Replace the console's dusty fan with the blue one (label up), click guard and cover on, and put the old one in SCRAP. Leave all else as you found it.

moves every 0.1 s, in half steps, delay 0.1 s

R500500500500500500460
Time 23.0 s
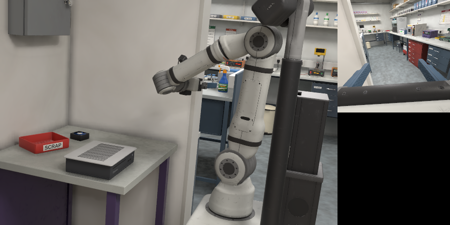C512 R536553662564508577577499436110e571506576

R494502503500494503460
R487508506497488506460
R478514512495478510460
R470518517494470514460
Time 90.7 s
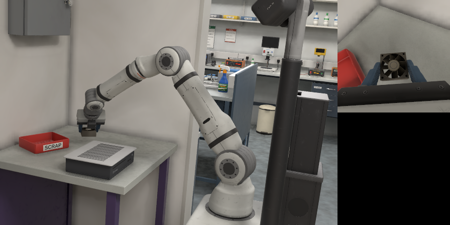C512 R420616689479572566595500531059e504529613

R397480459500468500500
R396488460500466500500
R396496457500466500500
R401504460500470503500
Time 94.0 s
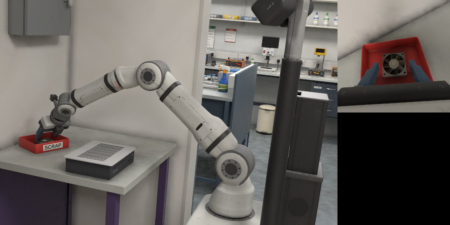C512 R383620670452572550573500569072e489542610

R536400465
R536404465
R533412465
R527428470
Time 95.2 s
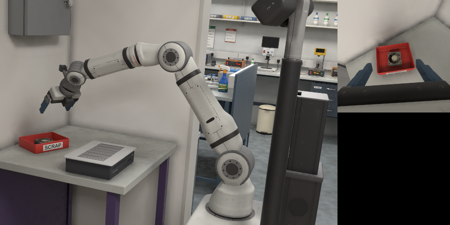C512 R393591658452572550573500569100e506524601

hold
hold
hold
hold
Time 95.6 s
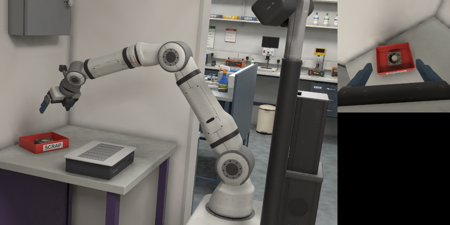C512 R393591658453572550573500569100e506524601

done
